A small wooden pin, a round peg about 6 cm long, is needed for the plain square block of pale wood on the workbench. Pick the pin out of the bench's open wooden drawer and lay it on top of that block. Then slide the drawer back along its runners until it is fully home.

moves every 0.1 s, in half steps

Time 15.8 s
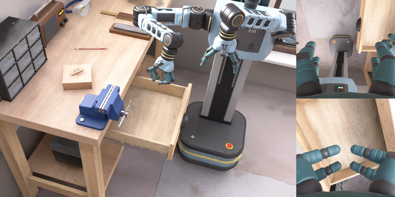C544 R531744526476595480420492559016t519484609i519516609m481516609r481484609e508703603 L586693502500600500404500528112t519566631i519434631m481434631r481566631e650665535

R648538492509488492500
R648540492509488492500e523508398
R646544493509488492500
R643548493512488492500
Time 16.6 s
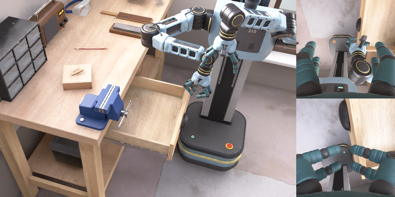C544 R576760523486598489412493546016t519484609i519516609m481516609r481484609e520709570 L586693502500600500404500528112t519566631i519434631m481434631r481566631e650665535

R616592499513482488500
R592608502512480486500
R562624508513478485500
R529624511511480485500
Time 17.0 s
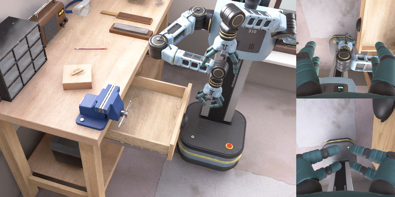C544 R591774523492600494408495538016t519484609i519516609m481516609r481484609e528718561 L586693502500600500404500528112t519566631i519434631m481434631r481566631e649665535

R498610513509484486500
R484582512506488489500
R484548509
hold
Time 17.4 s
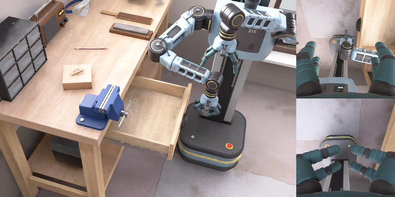C544 R591791525499600500404500529016t519484609i519516609m481516609r481484609e527724565 L586693502500600500404500528112t519566631i519434631m481434631r481566631e650665535

hold
hold
hold
hold
hold
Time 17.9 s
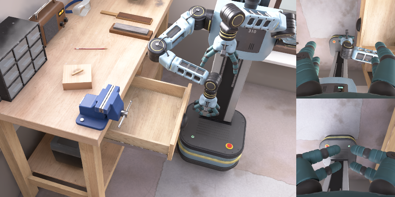C544 R591792525500600500404500529016t519484609i519516609m481516609r481484609e527724565 L586693502500600500404500528112t519566631i519434631m481434631r481566631e650665535

R480504508501500507500
R460506512504500513500
R441510519505500517500
R433512521506500519500
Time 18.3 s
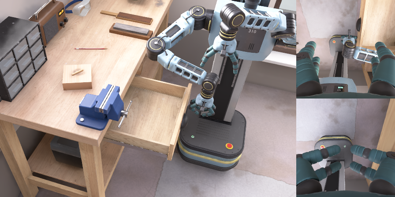C544 R585793527495600501404495529016t519484609i519516609m481516609r481484609e525724567 L586693502500600500404500528112t519566631i519434631m481434631r481566631e650666535

R417514525508500523500
R402518530507500529500
R381522536510500532500
R370524538510500532500i500502500m500502501
